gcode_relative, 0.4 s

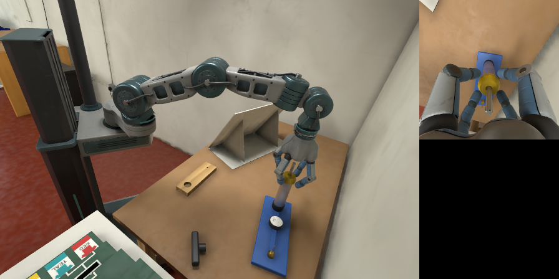R 524 -495 911, 0 0 -100, 15 -99 1, 55, tips 0 -37 157, 37 0 158, 0 37 158, -38 0 158. Base. Camera 34 -854 1372, 38 75 -54, 91 -41 8

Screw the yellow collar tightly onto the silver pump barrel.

G91 G1 X0.4 Y0.2 Z-0.9 A0.3 B0.2 C35.5 S28.8
M100 (thumb) 0.0 8.9 0.9
M100 (index) -8.9 0.0 0.0
M100 (middle) 0.0 -10.6 0.1
M100 (ring) 10.7 0.0 0.0
